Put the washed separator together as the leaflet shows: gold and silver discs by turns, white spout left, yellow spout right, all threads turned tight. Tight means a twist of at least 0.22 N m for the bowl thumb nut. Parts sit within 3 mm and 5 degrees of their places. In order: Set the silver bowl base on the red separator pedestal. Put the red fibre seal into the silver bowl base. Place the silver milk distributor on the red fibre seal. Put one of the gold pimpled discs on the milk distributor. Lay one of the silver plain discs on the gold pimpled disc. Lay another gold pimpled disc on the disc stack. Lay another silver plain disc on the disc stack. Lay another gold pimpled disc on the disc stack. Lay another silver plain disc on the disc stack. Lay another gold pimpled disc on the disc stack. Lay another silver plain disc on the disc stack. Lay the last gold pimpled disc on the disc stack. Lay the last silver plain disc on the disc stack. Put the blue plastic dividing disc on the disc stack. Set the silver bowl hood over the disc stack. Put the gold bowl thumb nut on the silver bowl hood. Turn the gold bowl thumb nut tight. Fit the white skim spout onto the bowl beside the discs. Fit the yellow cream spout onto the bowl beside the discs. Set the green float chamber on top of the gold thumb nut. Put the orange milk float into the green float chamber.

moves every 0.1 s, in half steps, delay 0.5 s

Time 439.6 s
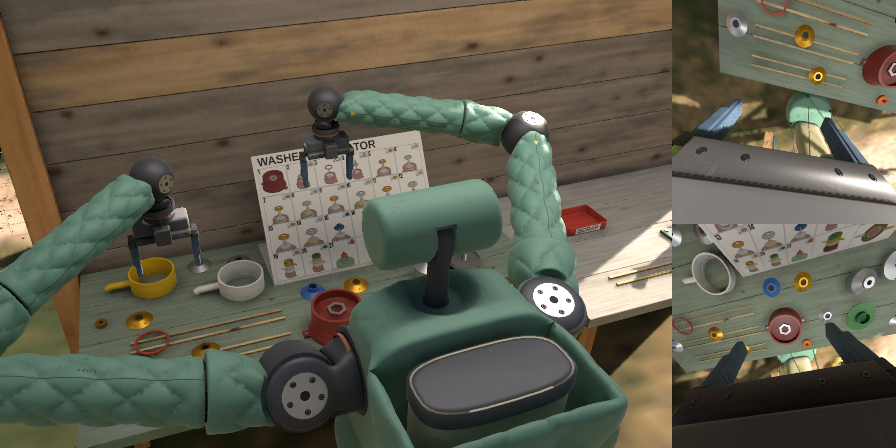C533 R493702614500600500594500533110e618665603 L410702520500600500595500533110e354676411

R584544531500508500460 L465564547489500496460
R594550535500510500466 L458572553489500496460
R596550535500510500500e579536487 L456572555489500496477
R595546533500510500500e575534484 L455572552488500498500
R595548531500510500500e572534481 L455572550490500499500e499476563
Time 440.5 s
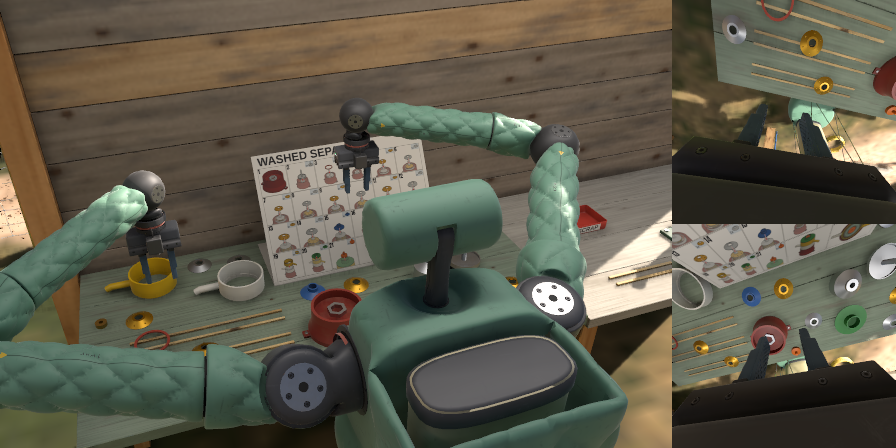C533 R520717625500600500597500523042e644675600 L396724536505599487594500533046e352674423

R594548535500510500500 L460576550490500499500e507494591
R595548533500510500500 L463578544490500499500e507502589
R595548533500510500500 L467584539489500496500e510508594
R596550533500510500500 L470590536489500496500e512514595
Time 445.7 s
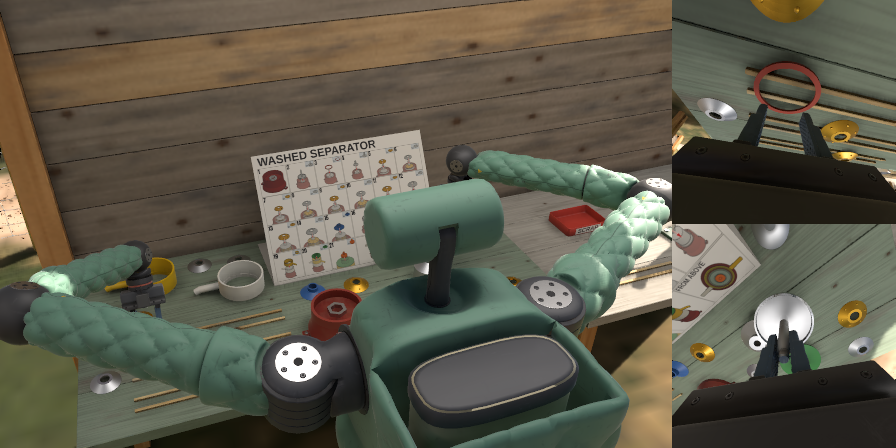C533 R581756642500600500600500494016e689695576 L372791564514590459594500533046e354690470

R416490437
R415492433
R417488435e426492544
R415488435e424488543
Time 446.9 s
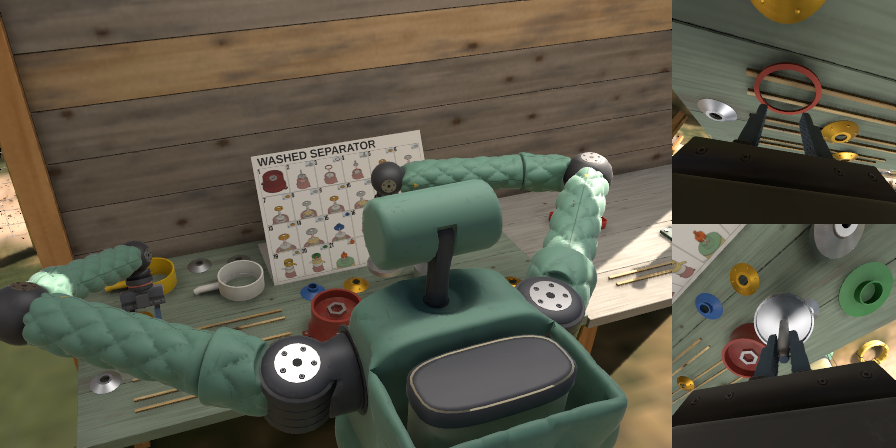C533 R526750602500600500600500494016e652689598 L372791564514590459594500533046e354690470

R442520454
R462530468
R479534480
R494532492
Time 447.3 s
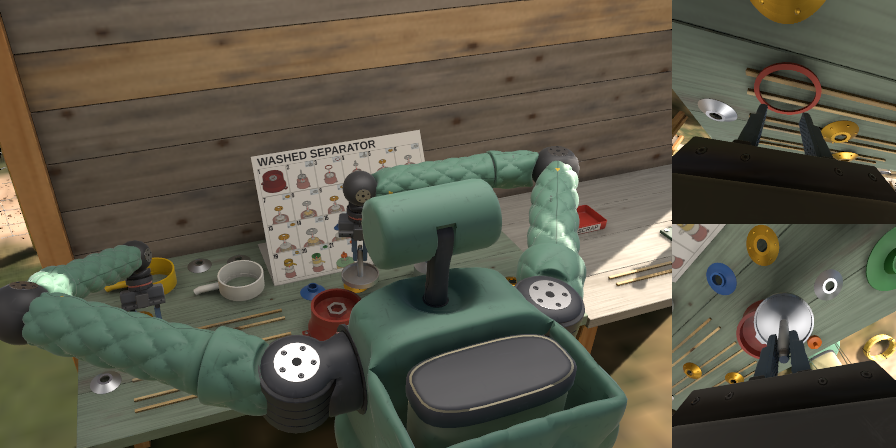C533 R508751588500600500600500494016e633688605 L372791564514590459595500533046e354690470

R501524496
R503510499
hold
hold
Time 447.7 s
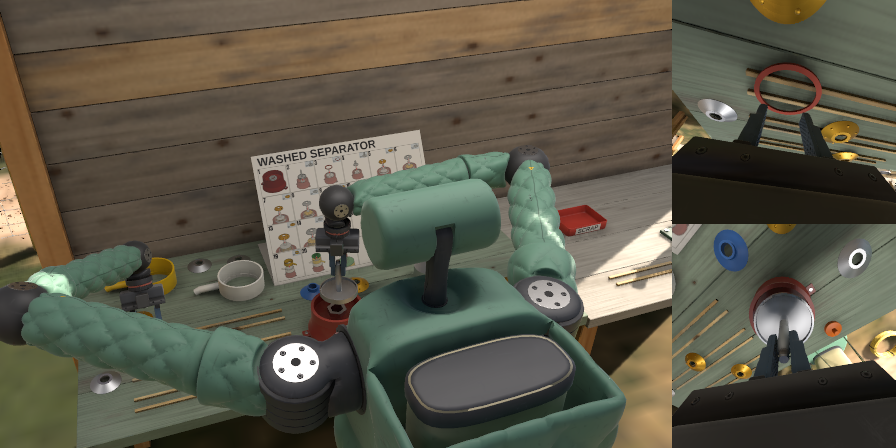C533 R498757582500600500600500494016e621691608 L372791564514590459595500533046e354690470

hold
hold
hold
hold
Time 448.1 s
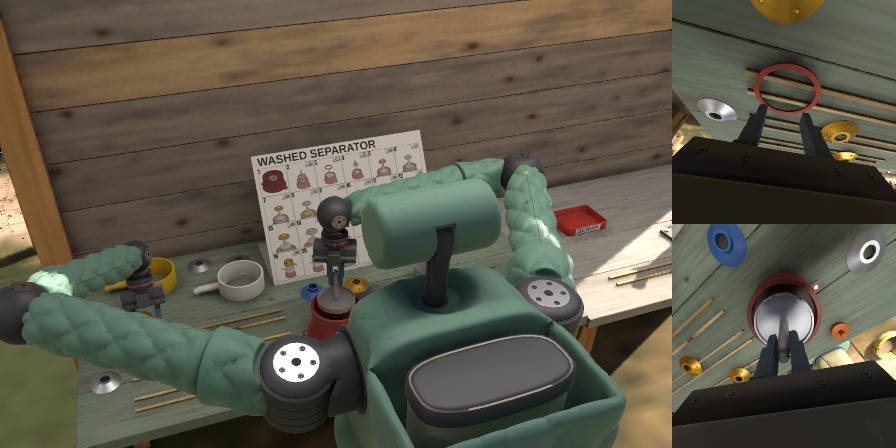C533 R498761581500600500600500494016e621694608 L372791564514590459594500533046e354690470

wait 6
R507496498
hold
hold
hold
R503498499
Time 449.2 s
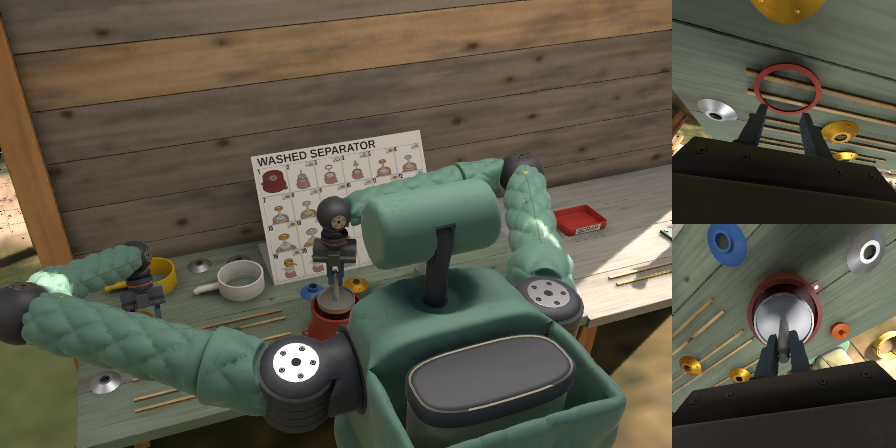C533 R498761581500600500600500494016e621694608 L372791564514590459594500533046e354690470

R503506499
R505508498
R505504498
R503500499500508500500
R503500499500520500500
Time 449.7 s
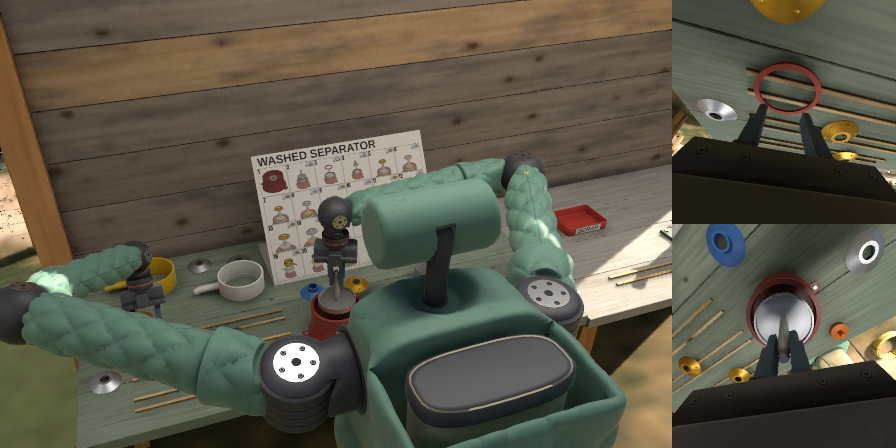C533 R498762581500600500600500494016e621694608 L372791564514590459595500533046e354690470

R503500499500530500500
R504500499501534498500
R504500499501534498500
R505500498501532498500
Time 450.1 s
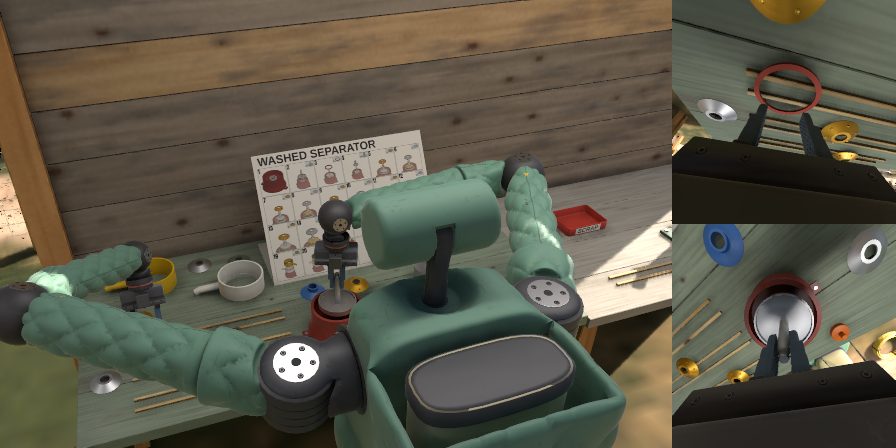C533 R499764581500600500600500494016e622695608 L372791564514590459594500533046e354690470

R505500498501528498500
R504500499501520498500
R504500499499514497500
R504500499499512497500
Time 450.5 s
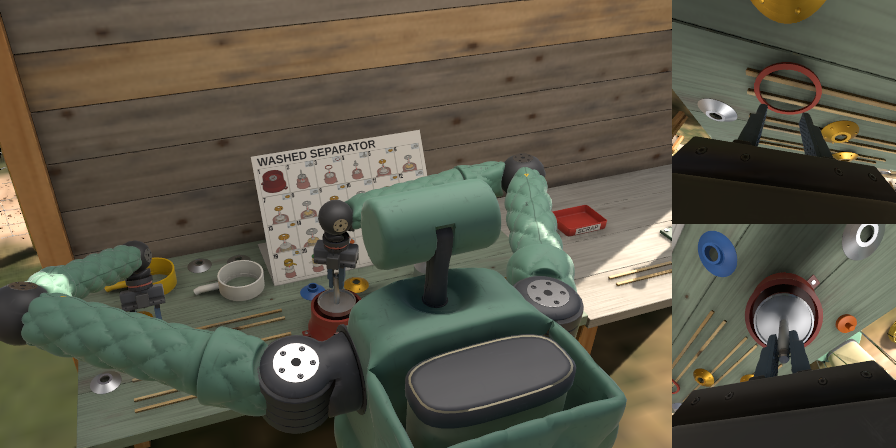C533 R498764581499600500596501473016e622696608 L372791564514590459594500533046e354690470

R505500498501512498500
R505500498501510498500
R505500498501516498500
R504500499499524497500
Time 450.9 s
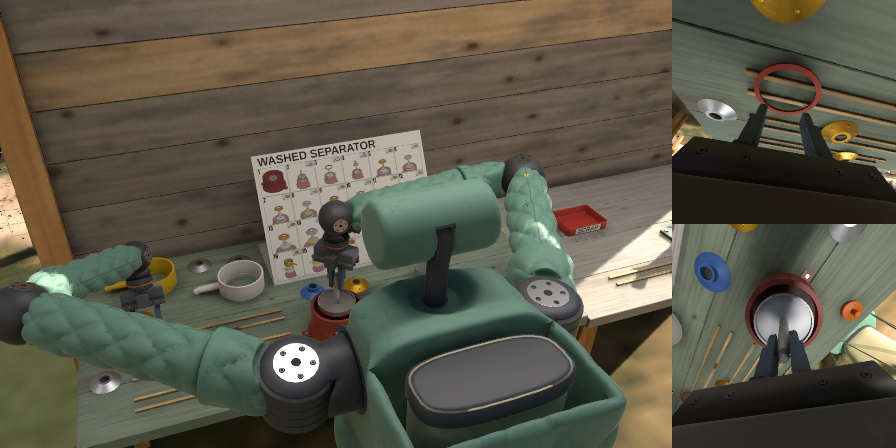C533 R498764581499600500589500455016e622696608 L372791564514590459594500533046e354690470

R504500499499530497500
R505500498501532498500
R505500498501534498500
R505500498500534500500
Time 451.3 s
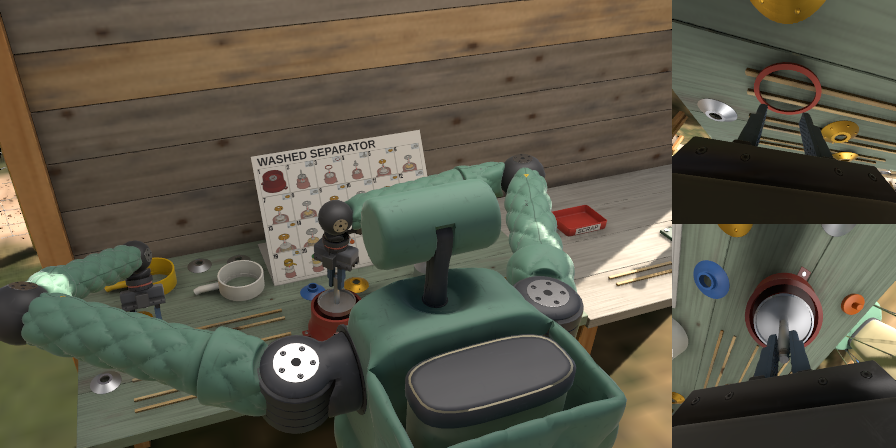C533 R498764581499600500584501447016e622696608 L372791564514590459594500533046e354690470

R504500499498534499500
R504498499501532498500
R503498497501532498500
R503498497501532498500
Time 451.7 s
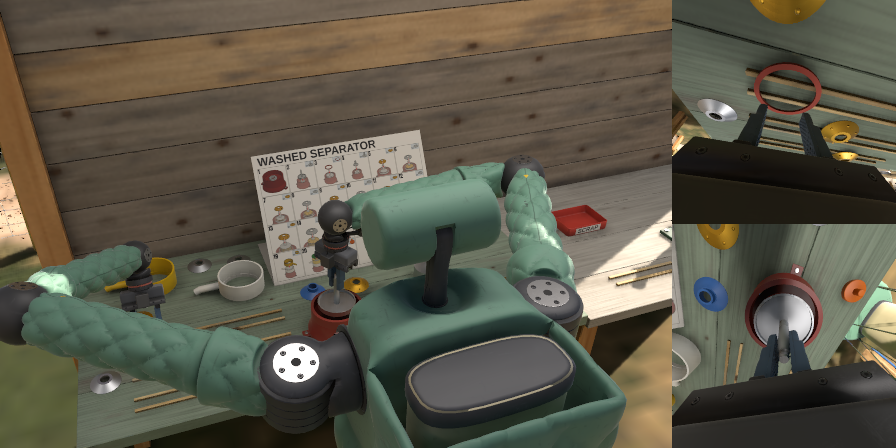C533 R498764581500600500570501429016e622697608 L372791564514590459594500533046e354690470

R505500498500534500500
R503494499500492500500
hold
hold
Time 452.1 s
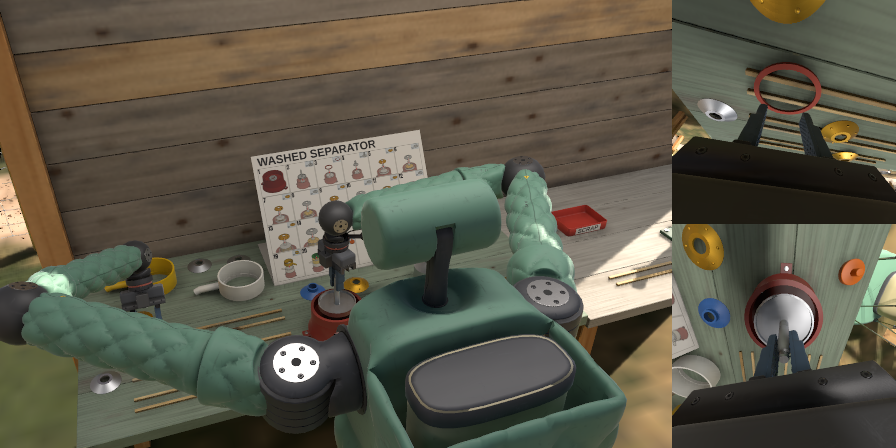C533 R498765581500600500553500415016e622698608 L372791564514590459594500533046e354690470

hold
hold
R503496497
R503500497499494502500
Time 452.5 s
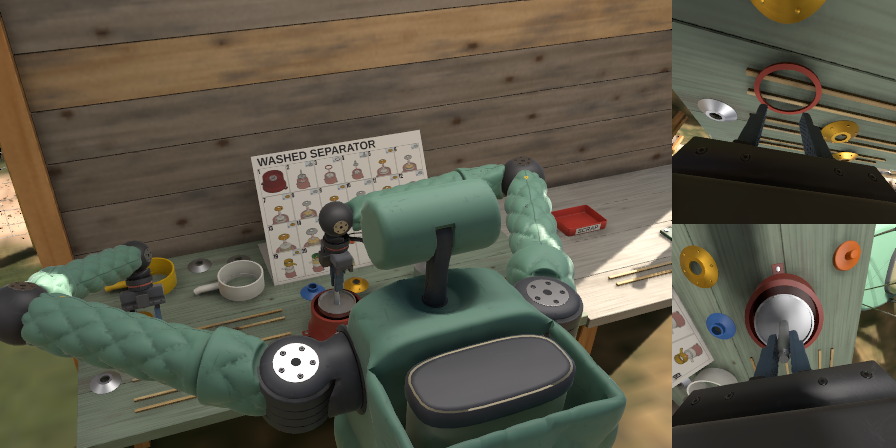C533 R499765581500600501548501412016e622698608 L372791564514590459594500533046e354690470

R503502499500492500500
R503504499500494500500
R503502499
R503504499
R503504499
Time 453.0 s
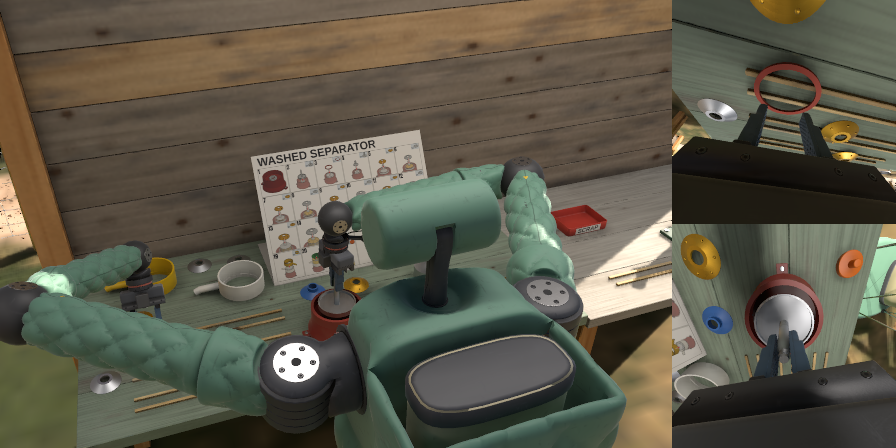C533 R498765581500600501549501413016e622698608 L372791564514590459595500533046e354690470

hold
R503496499
hold
hold
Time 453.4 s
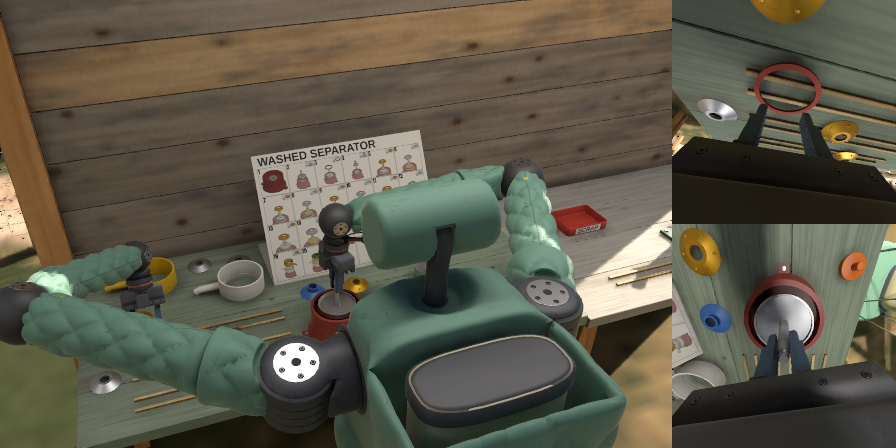C533 R498766581499600501552501415016e622699608 L372791564514590459594500533046e354690470

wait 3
R503498499500500500522 L501514503
L501530504
L499532502
L502524501
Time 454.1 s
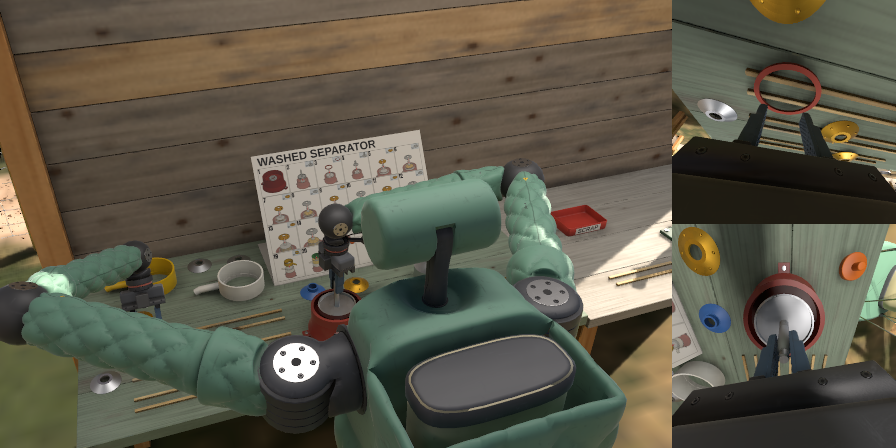C533 R498767581499600501552501415016e622699608 L372791564514590459594500533046e354690470

L503510499
R503496497 L503500499500500500521
L503498499
R503492499 L503500499
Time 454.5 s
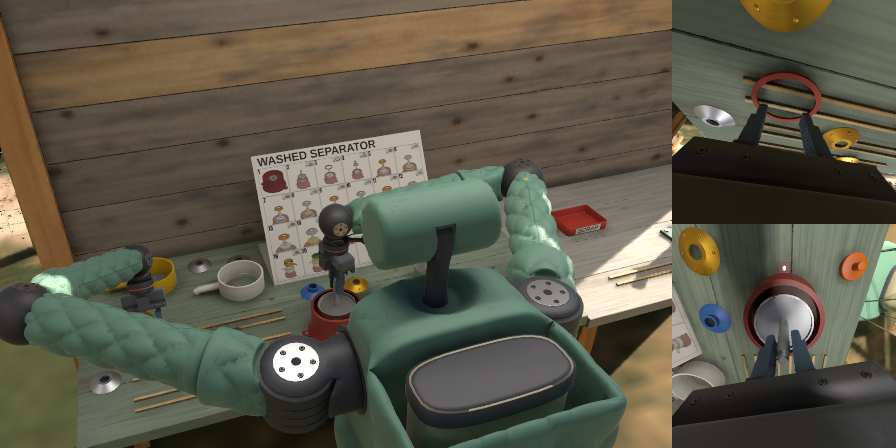C533 R498767581499600500552501415038e622699608 L372797565514590458594500533046e355692472

R503470499
R504442501
R511420510
R525414526500502500500
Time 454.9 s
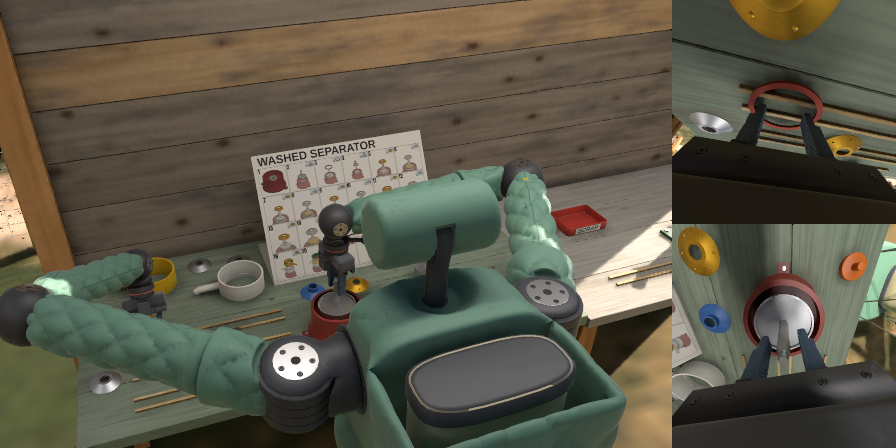C533 R499766581500600500552501415038e622699608 L372798565514590458594500533062e355693473

R547440548
R567472570500502500512e569494484 L503496499
R576496581500504500500e579502481 L506478500
R577508584 L515454501
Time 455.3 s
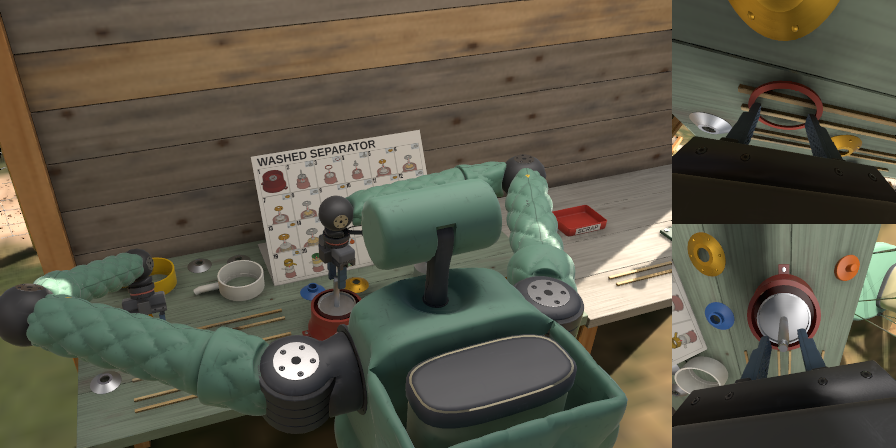C533 R499756582500600501553501415038e623694607 L372798565514590458594500533063e355693473

R576514579500502500500 L539436503e505476510
R574516579500502500500 L566430506e507470515
R578518582500504500500 L584434508e511476529
R574520581 L592446509e513484536
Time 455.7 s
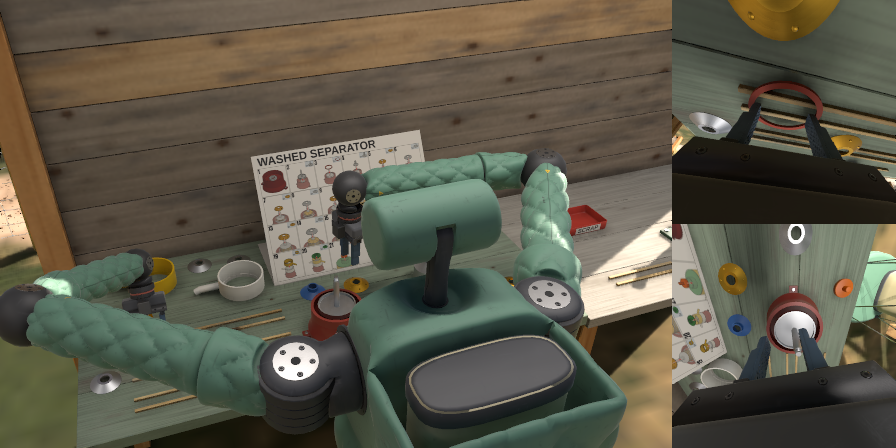C533 R511749596499600500551501414050e638691604 L372797565514590458594500533063e355693472

R573520582502502501500 L598452511500500500500e514484539
R573520582503504499500 L600456509e517482544
R574520579 L600460509
R576518581500502500500 L604460511
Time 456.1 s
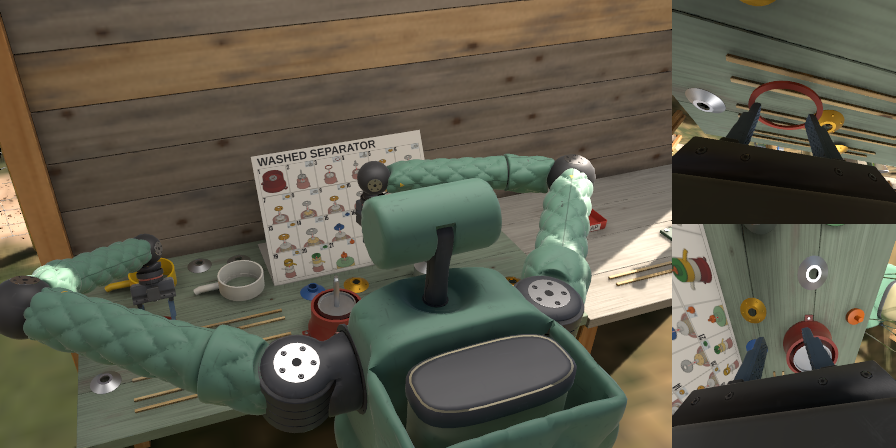C533 R529753615499600500549500413050e654694598 L386782566514590459594500533063e355687472

R576520581500504500500 L602464510e523486557
R574518581 L602464510e526482560
R574520579 L602462510e528484560
R574520579502502501500 L602462510e530486561
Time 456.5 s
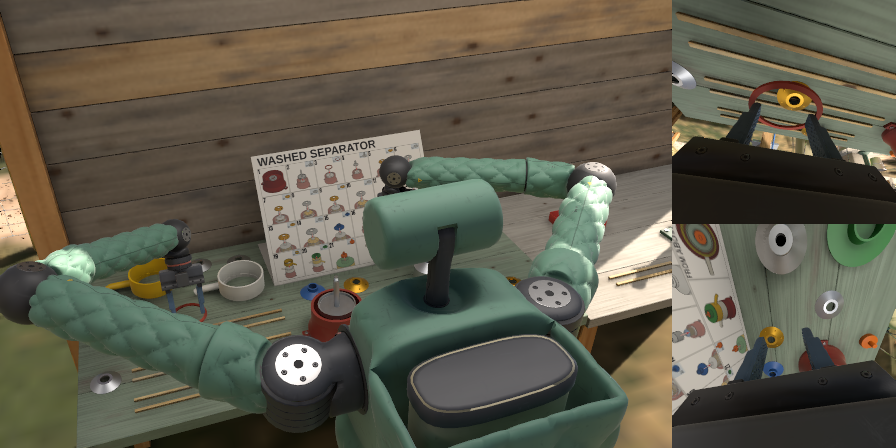C533 R542757631500600500547500412050e664697593 L405775569514590459595501533063e358682478

R574520581502504501500 L602462510e533486564
R572518580500504500500 L599464509e537484566
R571518577 L599464509e538486566
R572520580503502499500 L600462509e542484568
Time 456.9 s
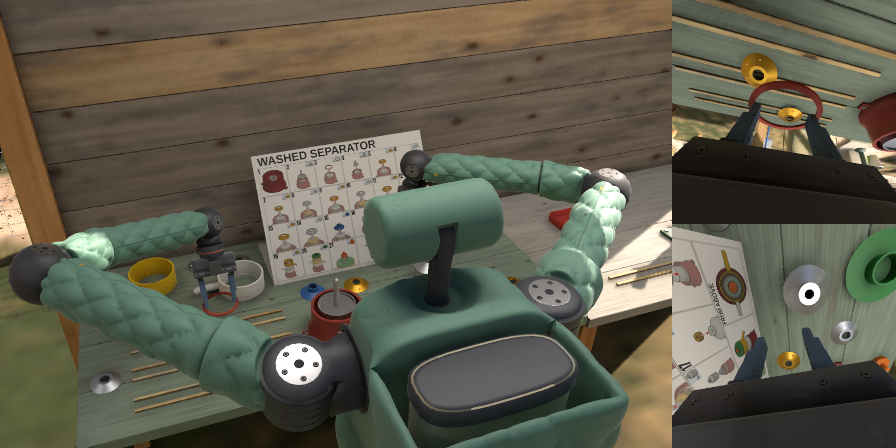C533 R558762649499600500546500411050e671699589 L427767571513590459595501533063e362678487

R570522579503504499500 L600462509e546482569
R567526574 L601464507e550484570
R558526565 L599466509e550488568
R547528552502502501500 L600466509e554490570
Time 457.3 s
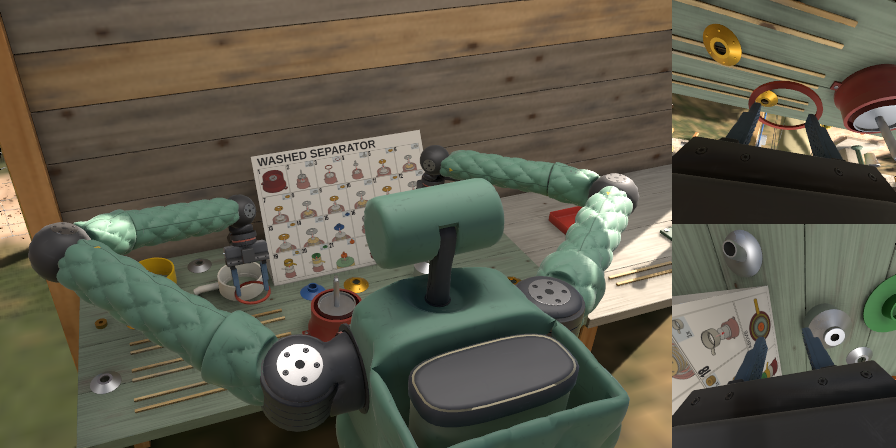C533 R574767666499600499544500410050e674701587 L448760574513590459595501533063e369673498

R530526536 L600470509e557490568
R519524519 L601478507e561492570
R506514506501500498500 L597496508e564506573
L588518507e561516570
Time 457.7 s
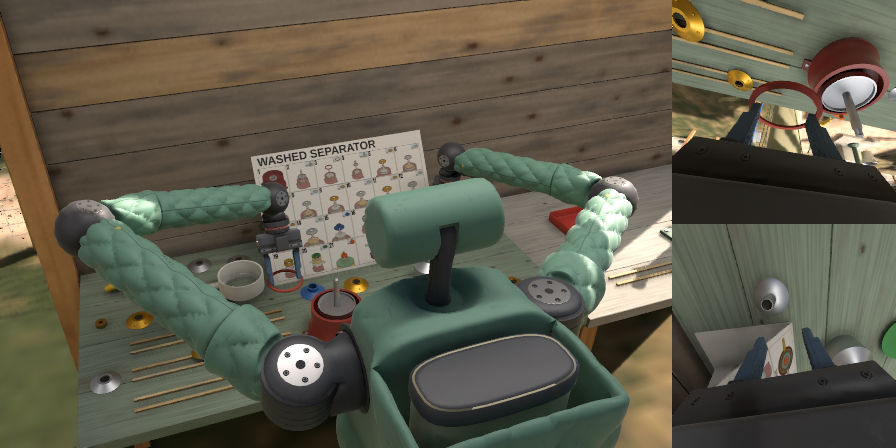C533 R590774684499600500542500409050e673703588 L473752577513590459595501533063e378668511

L554552504e542534555
R499494497 L519574500e521548537
L499578497e510554527
L497568497e507548522
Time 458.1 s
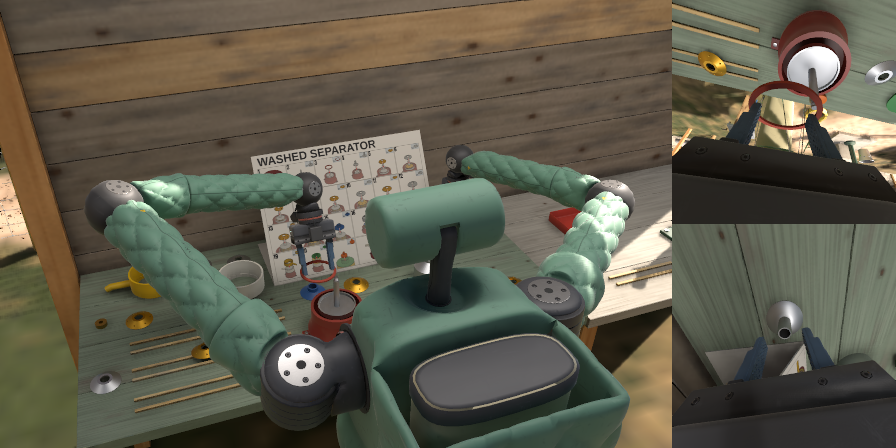C533 R594779688499600500541500409050e672706588 L492749579513590459595501533063e390665524

L499554497e510540520
L499548497e509536518
L499536497e509530516
L499526497
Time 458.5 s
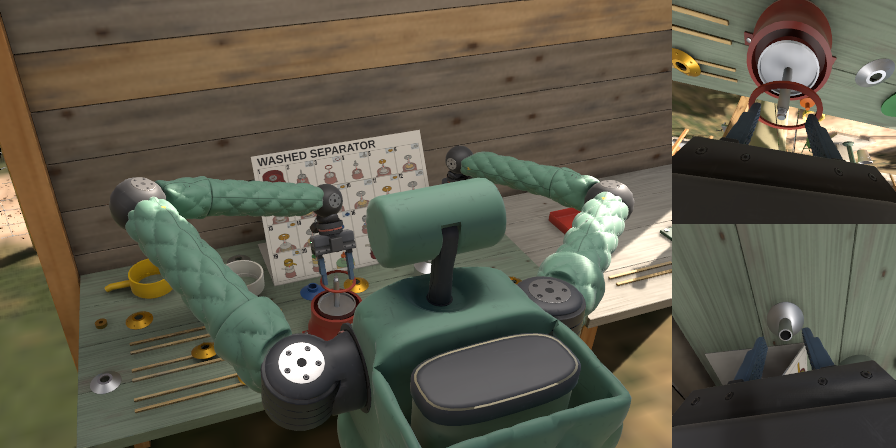C533 R594779689499600500541500409050e672706589 L499763580514590458595501533063e395671531

L497514497
L497504497
hold
hold
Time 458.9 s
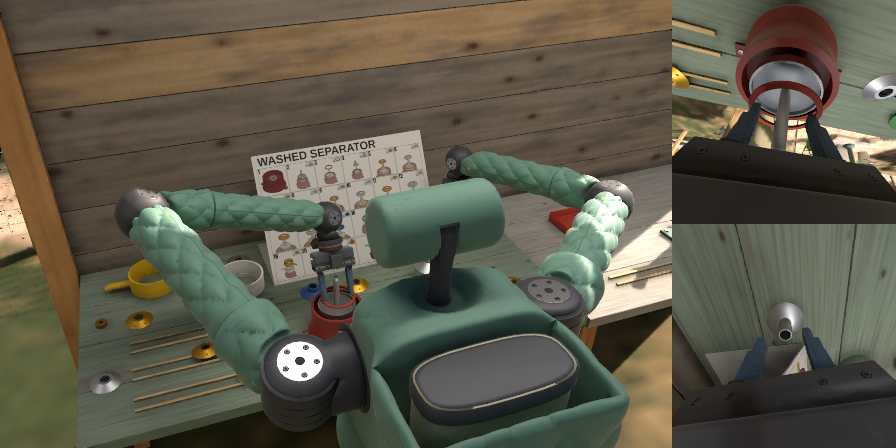C533 R594779688499600500541500409050e672706588 L500773580514590458595501533063e396677534

hold
hold
hold
hold
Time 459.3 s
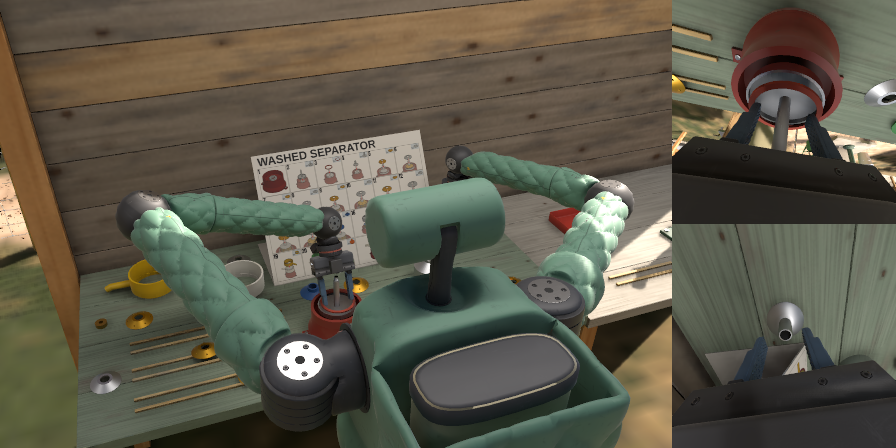C533 R594779688499600500541500409050e672706589 L499776579514590459595501533063e396678534

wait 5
R497494497
hold
hold
hold
L497502501
L495506502
L496510501
L498510499
L499512497
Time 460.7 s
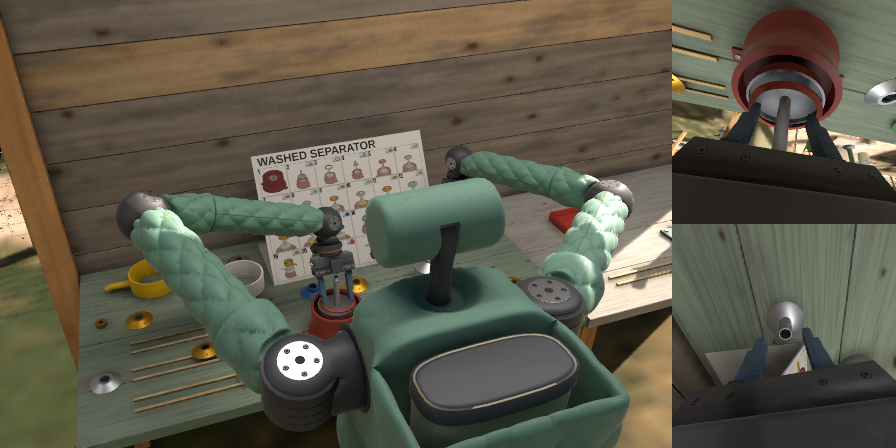C533 R594779688499600500541500409050e672705589 L499776579514590459595501533063e396678534

L499510497
L499506497
hold
L499500497500500500490
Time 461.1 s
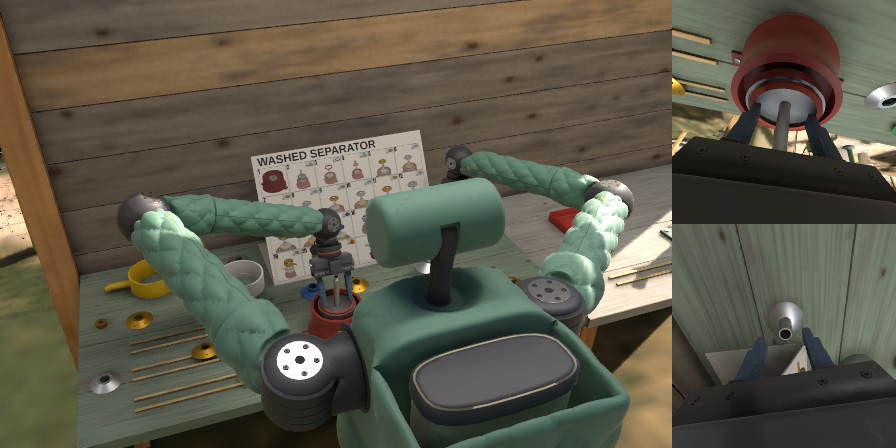C533 R594779688499600500541500409050e672705589 L499778580514590459594501533063e396680534

hold
hold
hold
L499494497
L499482497
